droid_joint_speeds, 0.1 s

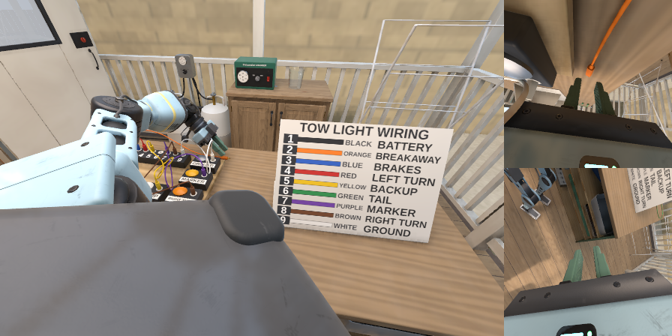R joints 128 82 -87 109 -54 83 67, 421 -347 1113, 10 57 -81, 57 63 52, 21. L joints 122 95 -123 51 -31 73 -101, 337 731 902, 50 -42 -75, 64 77 0, 26. Torso joints 436. Base. Head 63 39. Camera 137 76 1358, 35 69 -63, 89 -45 0

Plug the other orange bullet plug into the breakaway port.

[0.00, 0.00, 0.00, 0.00, 0.00, 0.00, 0.00, 0.81, -0.02, 0.11, 0.01, 0.11, 0.00, -0.15, 0.09, 0.77, 0.000, 0.000, 0.000, 0.00, 0.00, 0.00]
